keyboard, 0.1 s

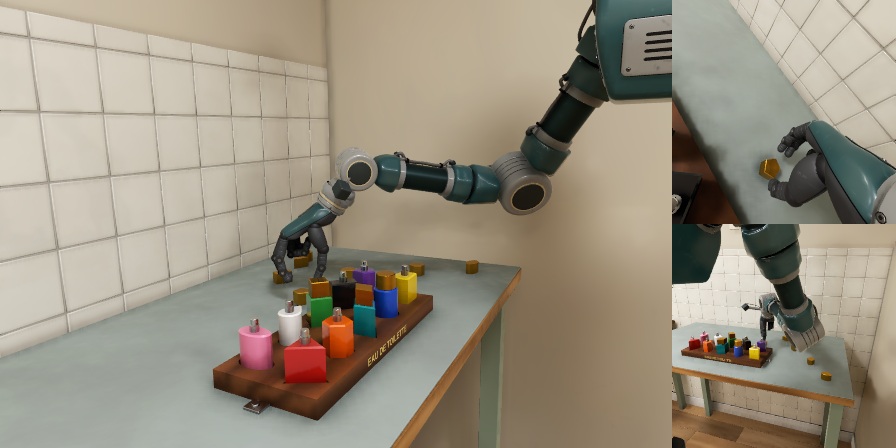R -69 260 887, 1 100 1, -100 1 9, 41, tips 15 19 124, 24 74 125, 7 75 125, -10 40 66, -21 39 60. Base. Camera 316, 0 18 98, 100 3 0

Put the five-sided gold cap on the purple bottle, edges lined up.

> f1 x1
